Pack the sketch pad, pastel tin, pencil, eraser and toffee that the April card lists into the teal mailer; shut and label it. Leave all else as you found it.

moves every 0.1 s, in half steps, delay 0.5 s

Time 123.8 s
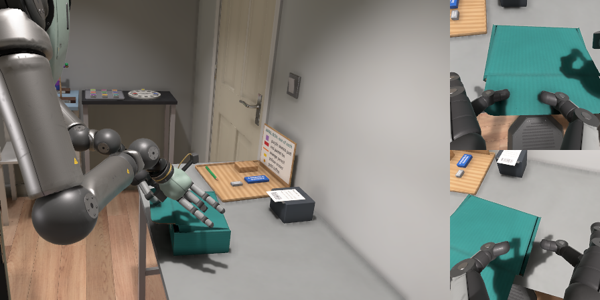C519 R492632509556575534559492420046t500467629i523602629m500531630r477602629e439585404 L461645534567574509513500401046t500533629i523397629m500469630r477397629e355581579

R498550499e505500506 L498500496t500500501
R498538496 L498510496501496498500e506506495
R498526499 L498522499501494496500
R498514499 L500528500502492494500
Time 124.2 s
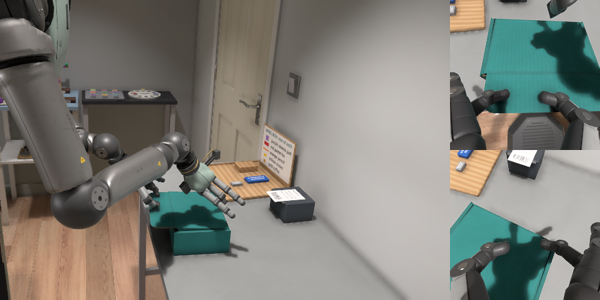C519 R502637522550580533566490426046t500467629i523602629m500531630r477602629e438588419 L461646534567574509513500401046t500533629i523397629m500469630r477397629e355581578

R498510496t500499502 L500530500502490494500
L504532501503490492500
Rt500498503 L509534502503490492500m500500501
L513532502503488492500
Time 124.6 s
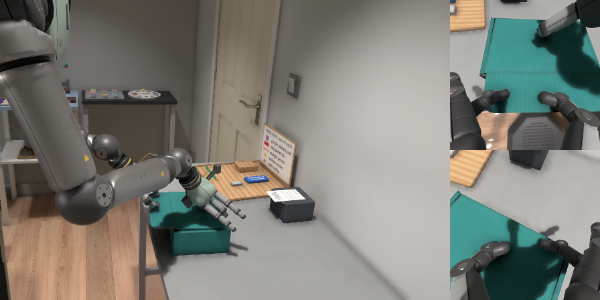C519 R503648524549580534567490427046t500468628i523602629m500531630r477602629e438588422 L461648534567573510515500401046t500532629i523397629m500469630r477397629e355582577

Rt500497503 L515528504502490494500
Rt500497503 L512520504502494497500t500502502
Rt500497503 Lt500503503
Rt500497503 Lt500504504
